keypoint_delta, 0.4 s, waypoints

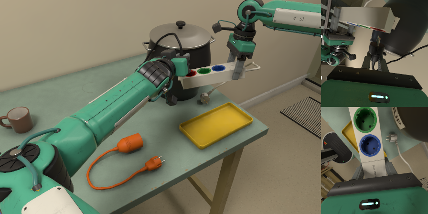R 257 463 773, -11 99 -10, -11 9 99, 55. L 76 389 738, 45 16 88, -88 25 41, 21. Camera 655, 1 63 78, 100 -1 0

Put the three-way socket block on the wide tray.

R500499500499501510501499489 L508525525536456487498468500
